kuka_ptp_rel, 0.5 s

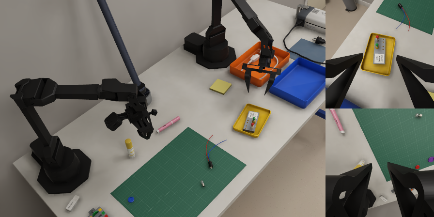R joints 45 -3 99 -1 81 155, 309 -221 190, 4 2 -100, 94 -34 3, 28. L joints 16 4 112 42 46 104, 446 261 129, 24 -56 -79, -92 -39 0, 62. Camera 987 -656 1109, -56 44 -71, 70 71 -11

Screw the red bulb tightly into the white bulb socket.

L: PTP_REL {A1 -0.20, A2 -0.85, A3 -0.51, A4 -1.11, A5 1.22, A6 1.01}
